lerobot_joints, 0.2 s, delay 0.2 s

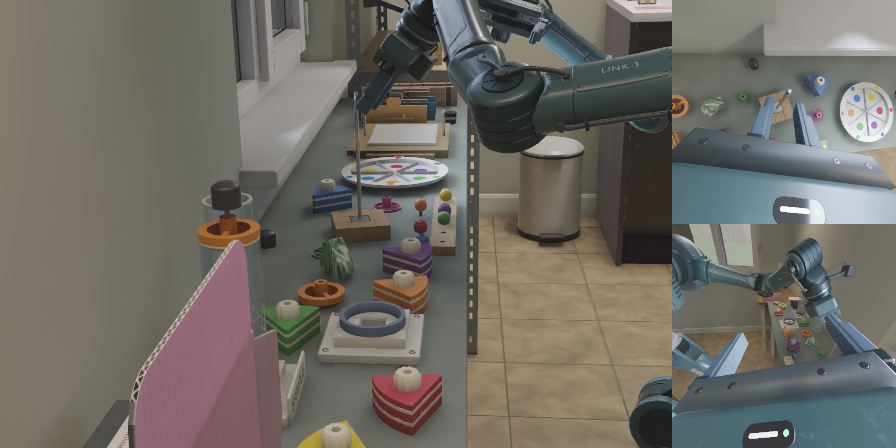R joints 42 32 -9 92 -59 87 -68, 468 -146 304, -7 99 -7, 95 9 30, 110. L joints 77 12 -60 83 -140 95 55, 616 39 211, 59 0 -81, 1 -100 0, 28. Torso joints 329. Camera 115 1322 483, 38 -87 -32, -92 -39 -4
{"right_j1.pos": 42.3, "right_j2.pos": 31.7, "right_j3.pos": -8.9, "right_j4.pos": 92.5, "right_j5.pos": -58.7, "right_j6.pos": 86.9, "right_j7.pos": -67.7, "right_grip.pos": 100, "left_j1.pos": 76.6, "left_j2.pos": 12.0, "left_j3.pos": -60.3, "left_j4.pos": 82.6, "left_j5.pos": -140.0, "left_j6.pos": 94.9, "left_j7.pos": 55.3, "left_grip.pos": 25, "t1.pos": 329.4}

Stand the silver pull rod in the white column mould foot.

{"right_j1.pos": 42.4, "right_j2.pos": 31.7, "right_j3.pos": -8.9, "right_j4.pos": 92.5, "right_j5.pos": -58.7, "right_j6.pos": 86.9, "right_j7.pos": -67.7, "right_grip.pos": 100, "left_j1.pos": 74.5, "left_j2.pos": 10.6, "left_j3.pos": -62.1, "left_j4.pos": 75.7, "left_j5.pos": -142.2, "left_j6.pos": 87.7, "left_j7.pos": 53.4, "left_grip.pos": 25, "t1.pos": 329.5}
